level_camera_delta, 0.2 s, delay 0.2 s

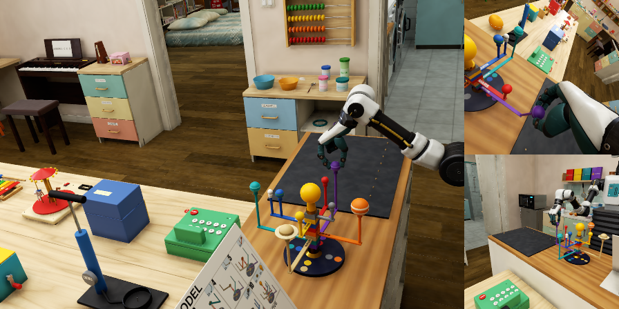R 232 690 1172, 11 98 -14, -89 16 43, 22, tips 14 26 124, 23 63 125, 6 63 125, -10 43 55, -22 42 50. Base. Camera 894, -6 46 88, 99 13 0

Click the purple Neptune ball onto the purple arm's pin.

R499492495503500499485t503524493i498487496m500491497r500500500l501500500 B500500500
